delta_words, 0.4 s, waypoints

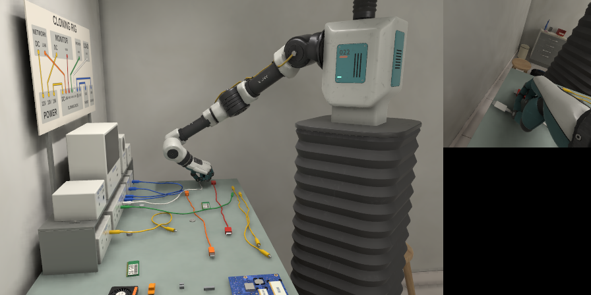R -77 459 1456, 8 92 38, 99 -12 7, 0, tips 17 41 106, 19 52 107, 6 45 65, -10 42 58, -22 41 52. Base. Camera 470, 0 21 98, 100 0 0

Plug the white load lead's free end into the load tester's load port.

R left 11 away 14 cw 4 tipleft 3 open 14t500485501i498515501m500499510r500499507l500499507 B500500500
